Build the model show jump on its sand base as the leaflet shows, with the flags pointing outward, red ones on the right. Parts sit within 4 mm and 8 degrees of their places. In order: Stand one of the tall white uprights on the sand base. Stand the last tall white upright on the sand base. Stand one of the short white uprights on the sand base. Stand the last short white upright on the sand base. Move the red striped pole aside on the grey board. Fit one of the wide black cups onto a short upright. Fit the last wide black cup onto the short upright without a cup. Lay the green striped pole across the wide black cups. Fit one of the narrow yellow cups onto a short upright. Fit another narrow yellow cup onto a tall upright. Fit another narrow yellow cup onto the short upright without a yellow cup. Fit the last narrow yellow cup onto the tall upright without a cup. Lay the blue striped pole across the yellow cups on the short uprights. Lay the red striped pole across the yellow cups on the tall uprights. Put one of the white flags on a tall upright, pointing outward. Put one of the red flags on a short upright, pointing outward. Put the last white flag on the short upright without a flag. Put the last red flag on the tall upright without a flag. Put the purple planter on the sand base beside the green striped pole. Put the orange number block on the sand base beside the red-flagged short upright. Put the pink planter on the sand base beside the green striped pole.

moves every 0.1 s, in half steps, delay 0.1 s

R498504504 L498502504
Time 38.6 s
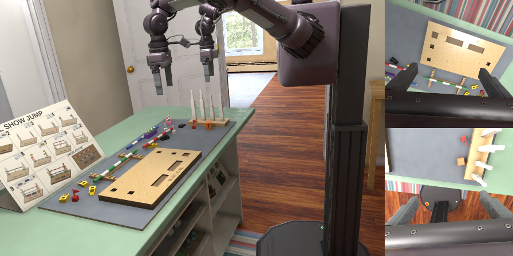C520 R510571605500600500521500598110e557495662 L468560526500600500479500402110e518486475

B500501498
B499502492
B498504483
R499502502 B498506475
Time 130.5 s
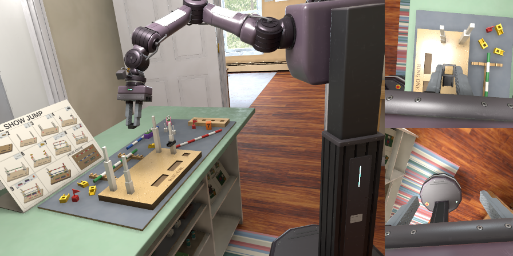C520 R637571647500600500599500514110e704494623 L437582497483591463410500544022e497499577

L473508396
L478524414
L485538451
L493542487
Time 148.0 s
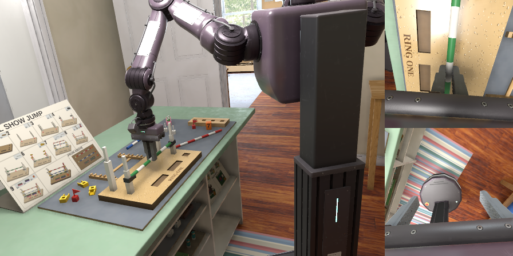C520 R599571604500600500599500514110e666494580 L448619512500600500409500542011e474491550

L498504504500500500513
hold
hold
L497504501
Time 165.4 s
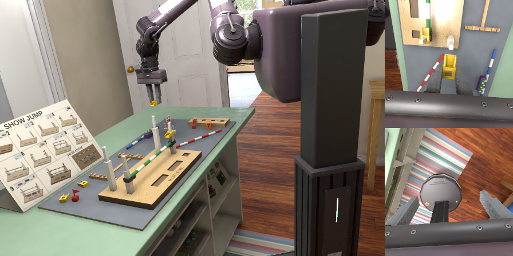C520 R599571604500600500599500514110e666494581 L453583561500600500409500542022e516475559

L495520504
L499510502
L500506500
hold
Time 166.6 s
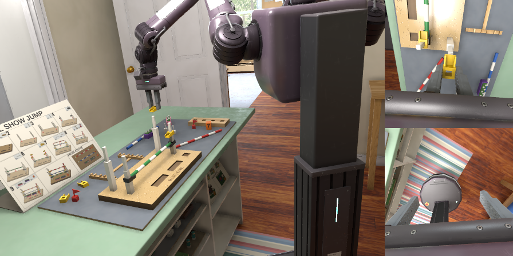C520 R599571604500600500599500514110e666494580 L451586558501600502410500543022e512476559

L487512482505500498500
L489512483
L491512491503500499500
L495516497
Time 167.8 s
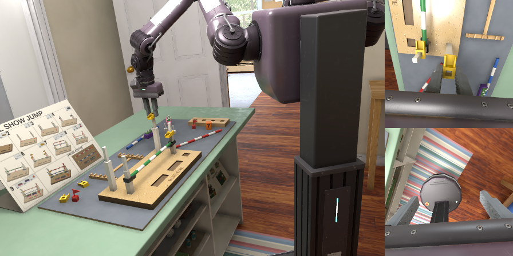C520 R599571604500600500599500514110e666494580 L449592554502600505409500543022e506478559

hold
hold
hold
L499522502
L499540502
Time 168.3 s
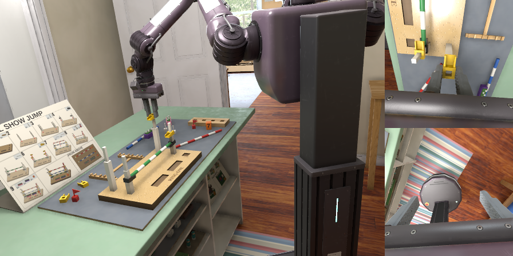C520 R599571604500600500599500515110e666494580 L449592554502600505409499543022e505479560

L496550503
L496550503
L496540503
L496524503
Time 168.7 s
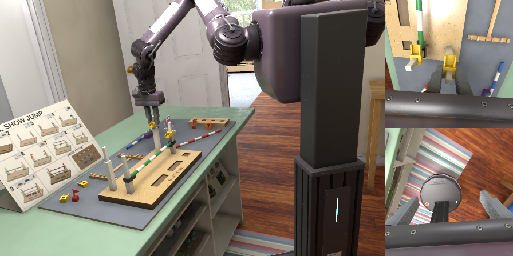C520 R599571604500600500599500514110e666494580 L449601554502600505409500543022e501483562

hold
hold
hold
hold
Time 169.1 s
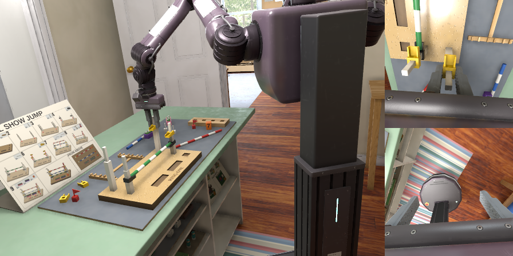C520 R599571604500600500599500514110e666494580 L449603554502600505410500543022e500484562

L496504503
hold
hold
hold
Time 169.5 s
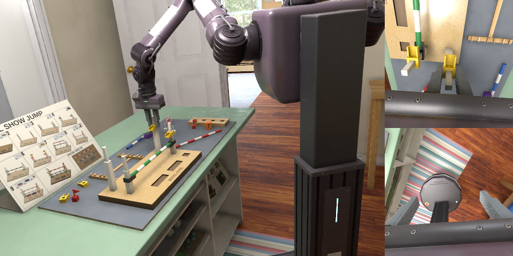C520 R599571604500600500599500514110e666494580 L449603554502600505410500543022e500484562

hold
hold
hold
hold
L497504501500500500513
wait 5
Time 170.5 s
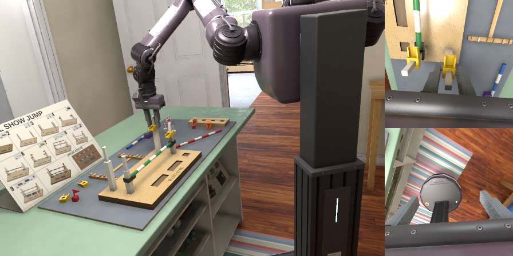C520 R599571604500600500599500514110e666494580 L448603554502600505410500543035e500484562

hold
hold
L498486504
L499468502499500497500
L499448502
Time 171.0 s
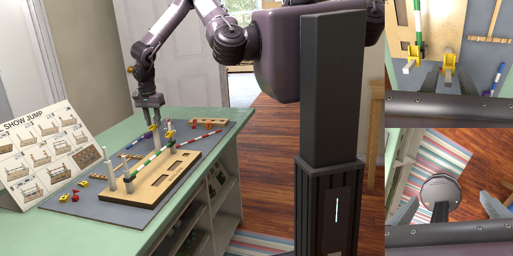C520 R599571604500600500599500514110e666494580 L449599554503600505409500543035e502482561

L494438499500502500503
L474442484499518502500
L450460470498538499500
L425502454498556499500
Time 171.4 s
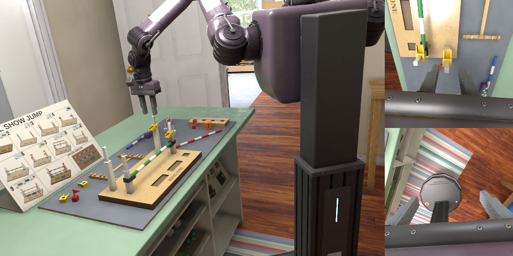C520 R599571604500600500599500514110e666494580 L444586550503600504417500555038e503477558

L407540440497568501500
L400554436497574501500
L402554437499576502500
L406552435500576504500
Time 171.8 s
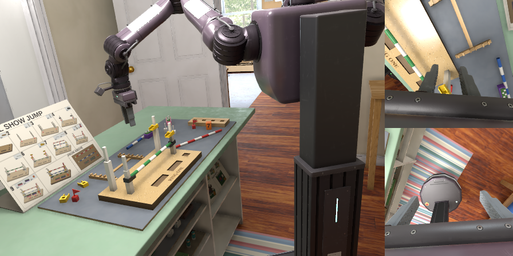C520 R599571604500600500599500515110e666494580 L423596537504600501457501590038e482490556

L406552435500576504500
L403552436501576503500
L402554437501574503500
L402556437501574503500
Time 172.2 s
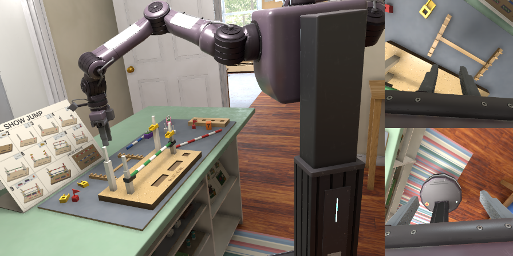C520 R599571604500600500599500514110e666494580 L403606522502600500514500599038e463506546

L404556438501574503500
L415560446501566503500
L433564460503552504500
L459560479501530503500
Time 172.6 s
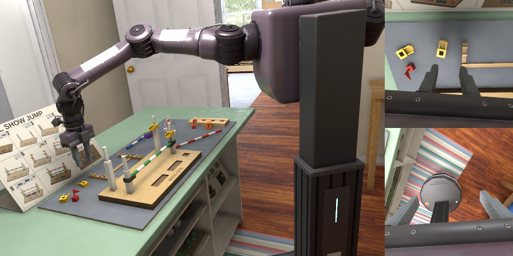C520 R599571604500600500599500514110e666494580 L385618509501600500559500581038e451522527

L484550496
L495534506
L497518505
hold
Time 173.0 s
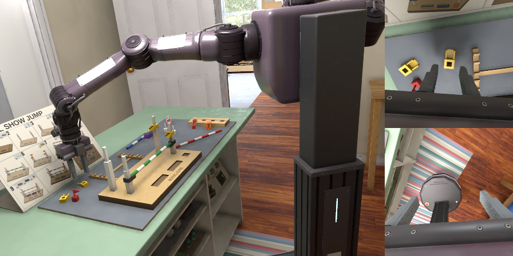C520 R599571604500600500599500514110e666494580 L383625508500600499562501578038e450526523

hold
hold
hold
L496518503
L497534501
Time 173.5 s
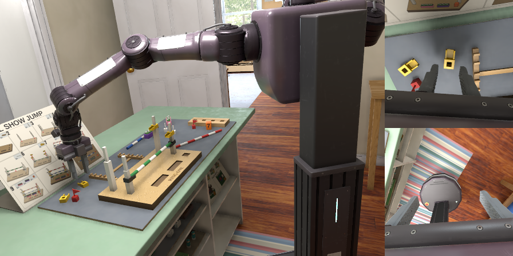C520 R599571604500600500599500515110e666494580 L383625508500600499562501578038e450527523

L498544499500500500500
L497546501
L496536503
L496524503
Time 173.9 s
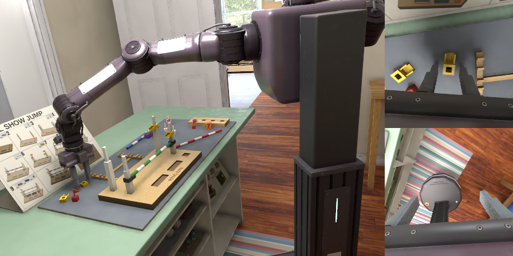C520 R599571604500600500599500515110e666494580 L384634508500600500562500578038e449531521

hold
hold
L495506502500500500476
hold
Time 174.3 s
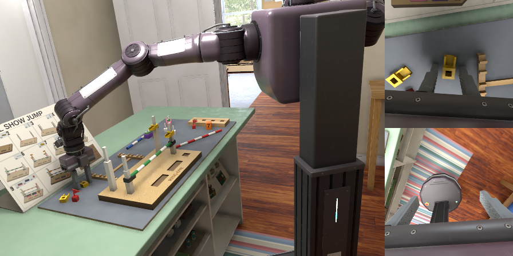C520 R599571604500600500599500514110e666494580 L384635508500600500562501578038e449532520

hold
hold
L497504501
hold
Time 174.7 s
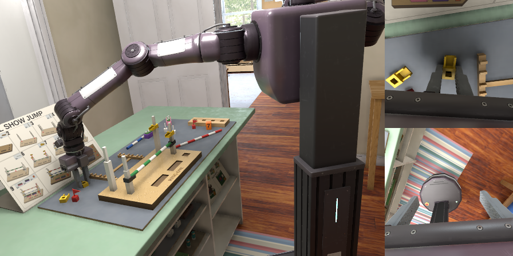C520 R599571604500600500599500514110e666494580 L384635508500600500562501578022e449531520

hold
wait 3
L495508502
hold
hold
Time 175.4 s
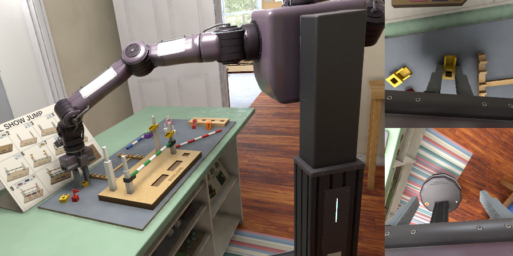C520 R599571604500600500599500514110e666494580 L384635508500600500562500578022e449532520

hold
L495488502
L496464503
L500432500501504498500
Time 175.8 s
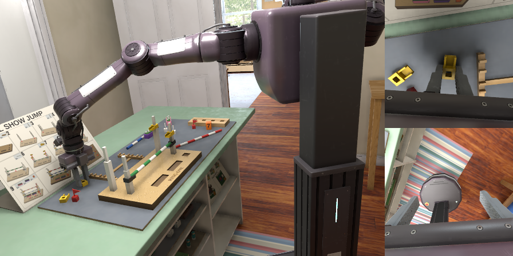C520 R599571604500600500599500514110e666494580 L383631508500600500562501578022e449529522

L505406494501508498500
L515392488500514500500
L524390481500522500500e522432543
L536396469498532499500e524420531
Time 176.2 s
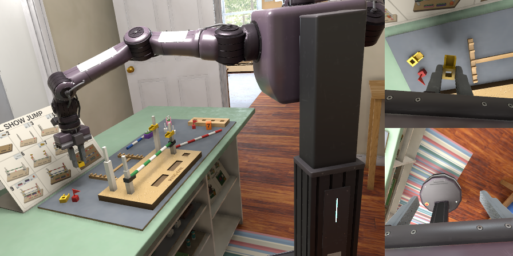C520 R599571604500600500599500514110e666494580 L387608506499600500570501571022e453516530

L551408459499544497500e530416525
L566426447499556497500e533420519
L577444439499566497500e533430515
L584462434499570497500e529446513
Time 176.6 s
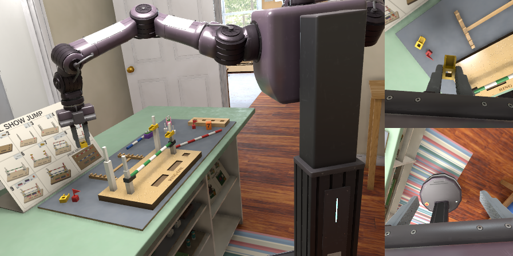C520 R599571604500600500599500515110e666494580 L401590494499600500593501538022e459500534

L587476433498574499500e522462509
L587484433498574499500e518470505
L584488434499574497500e514472496
L578500437499568497500e503486490
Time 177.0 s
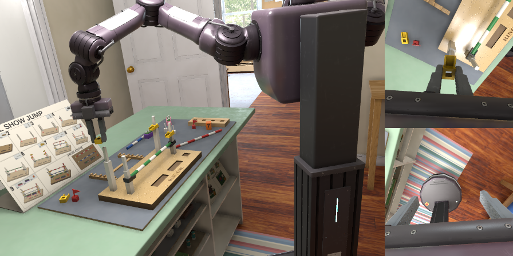C520 R599571604500600500599500514110e666494580 L418585481499600500600502490022e462494536

L566518447499556497500e498492486
L538534470499532497500e495498488
L510540494e492506494
L497532501498502499500e494508499
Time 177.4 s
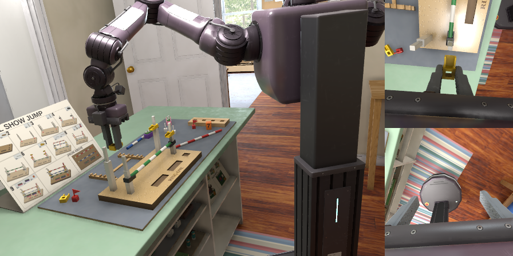C520 R599571604500600500599500514110e666494580 L430589472500600501591500458022e462492532

L496520503e497504501
L499510502
L499506502
hold
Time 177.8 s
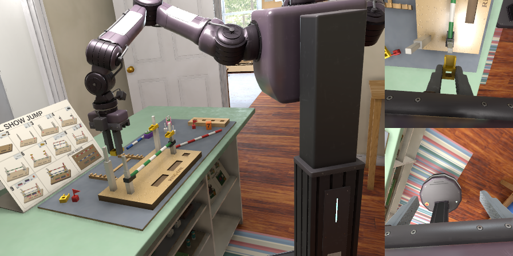C520 R599571604500600500599500514110e666494580 L430592472500600500591500458022e461493532

hold
hold
hold
hold
L497502501
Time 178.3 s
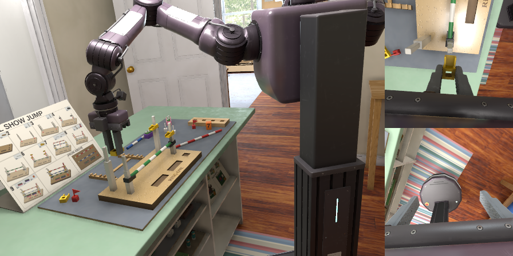C520 R599571604500600500599500514110e666494580 L430592472500600500591500458022e461493532

L499500502
hold
hold
hold
L501506512
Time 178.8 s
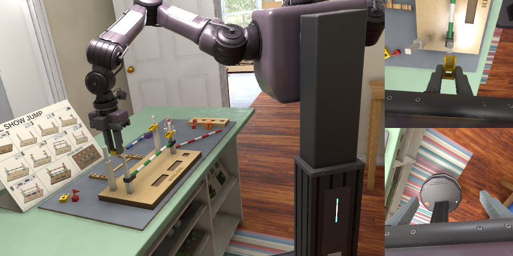C520 R599571604500600500599500514110e666494580 L430591472500600500591500458022e461493532

L505510521497500501500
L506512523495500502500
L507510522
L506510523497500501500
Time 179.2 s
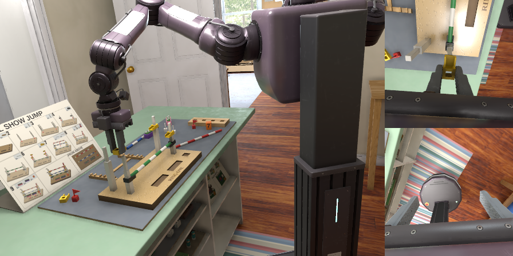C520 R599571604500600500599500514110e666494580 L431592475499600499591500458022e463493536

L505512521497500501500
L504514514
L501514507
L497514501
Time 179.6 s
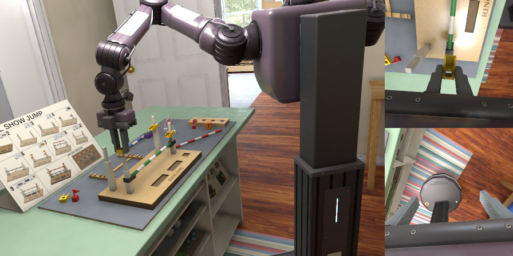C520 R599571604500600500599500514110e666494580 L433595479498600497591500458022e465493540

L496512500
L497510501
L498510504
L498510504
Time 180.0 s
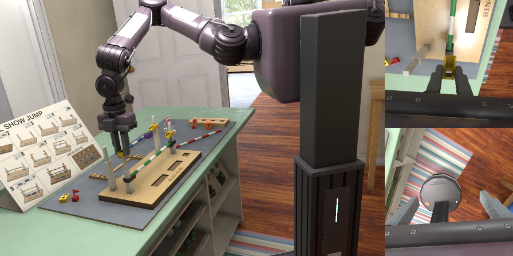C520 R599571604500600500599500515110e666494580 L433596479498600497591500458022e465494540

L497510501
L497510501
L497510501
hold
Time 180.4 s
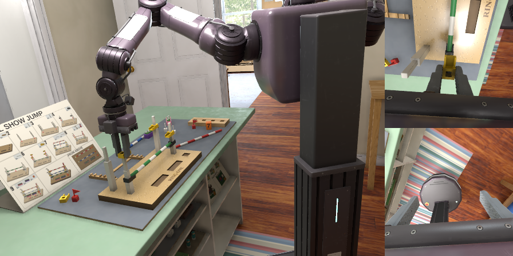C520 R599571604500600500599500514110e666494580 L433598479498600497591500458022e464494539

hold
hold
L499522502
L499540502
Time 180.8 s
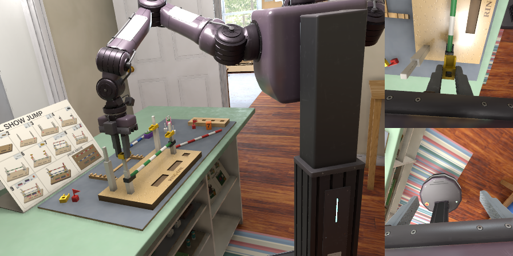C520 R599571604500600500599500514110e666494580 L433600479498600497591500458022e464495539

L497548501
L496546503
L496536503
L497522501
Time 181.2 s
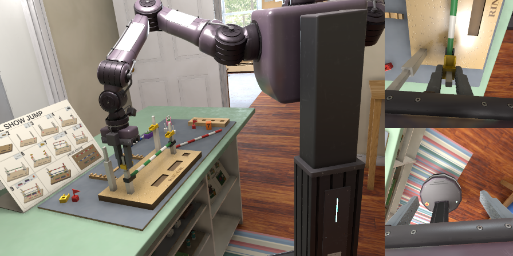C520 R599571604500600500599500515110e666494580 L433609479499600497591500458022e461499537

hold
hold
hold
hold
L498506504498500499513
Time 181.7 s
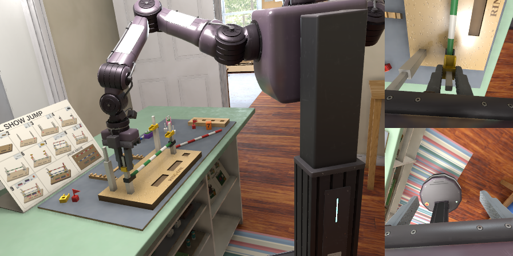C520 R599571604500600500599500514110e666494580 L433609479498600497591500458022e460499537

hold
L499506502500500500500
L497506501
hold
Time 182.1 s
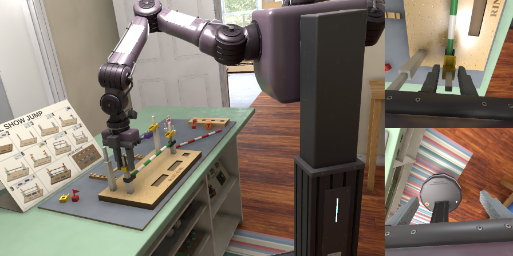C520 R599571604500600500599500514110e666494580 L433610479498600497591500458035e460499537

hold
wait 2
L497484501
L496460503500498500522
L494428503500496500500e527464514
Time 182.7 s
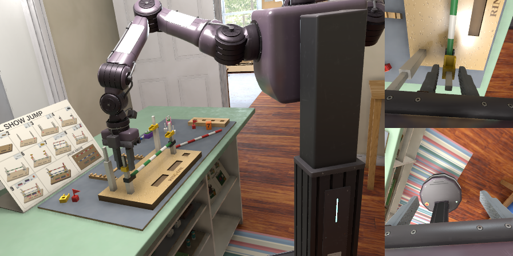C520 R599571604500600500599500514110e666494580 L433607479498600497591500458035e462497538

L489404503501490498500
L474396507504472497500
L454404510508454497500
L437438512511438497500
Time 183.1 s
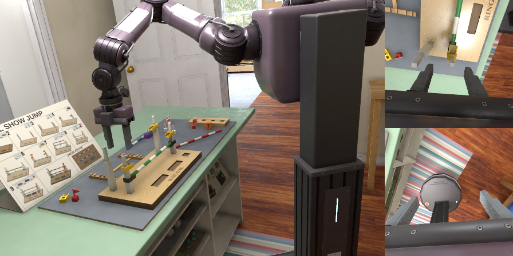C520 R599571604500600500599500514110e666494580 L429585480499600498596501472057e468487538

L427480514513426498500
L424512516513422500500e487476430
L424530516512424502500
L425544515512424504500
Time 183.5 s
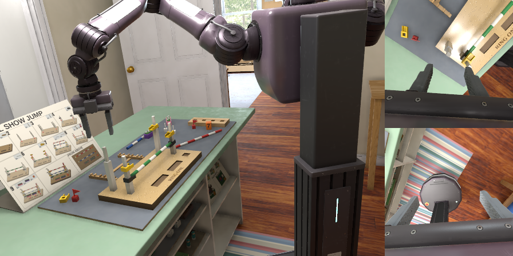C520 R599571604500600500599500515110e666494580 L414581483498600508596500527057e465483523

L425552515510424507500
L422558515509424509500
L421560513508424511500e477528479
L420562510507424513500
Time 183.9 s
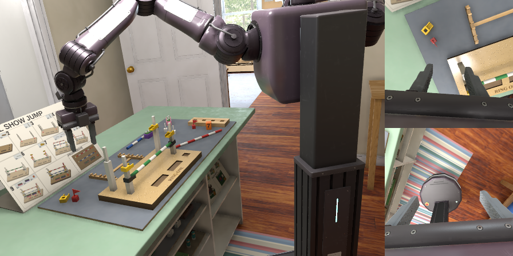C520 R599571604500600500599500514110e666494580 L398592486488599511566499575057e459488515

L420564510504424514500e480534492
L425568510504428514500e479540498
L433574508502434513500
L453582504500452509500
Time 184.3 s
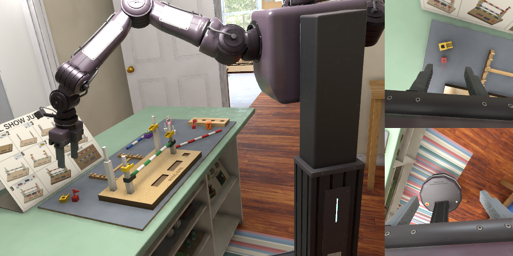C520 R599571604500600500599500514110e666494580 L383604487476597506522499598057e455495513

L471586503499472506500
L486576502498488504500
L494558499
L497534501
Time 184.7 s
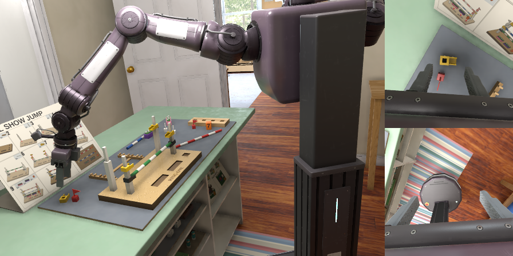C520 R599571604500600500599500514110e666494580 L376621488471596500497500600057e450507509

L499516502
hold
hold
hold
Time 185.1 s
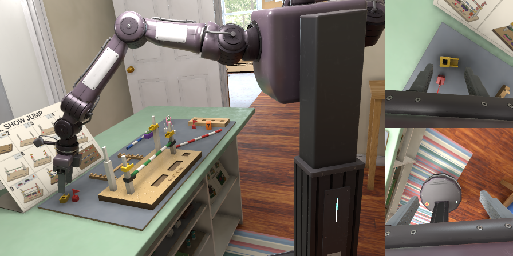C520 R599571604500600500599500514110e666494580 L376624488471596499497500600057e450508508

L495520502
L494534503
L489544503
L485546503
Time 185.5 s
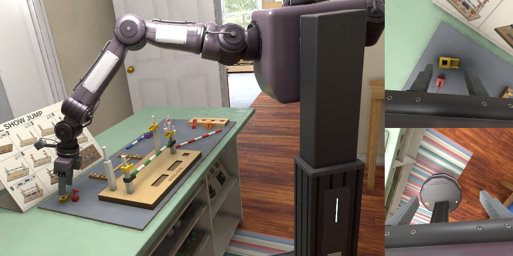C520 R599571604500600500599500514110e666494580 L376628488471596499497500600057e449513506

L488538501
L493524501
L495512502
hold
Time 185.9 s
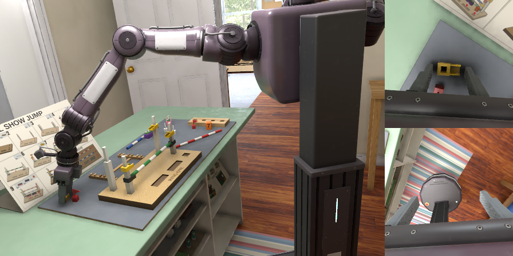C520 R599571604500600500599500514110e666494580 L374635488471596499497500600057e448517503

L496506503
L496506503500500500476
hold
hold
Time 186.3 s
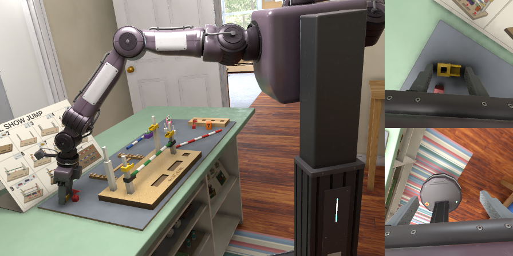C520 R599571604500600500599500514110e666494580 L374635488471596499497500600057e448517503

hold
hold
hold
hold
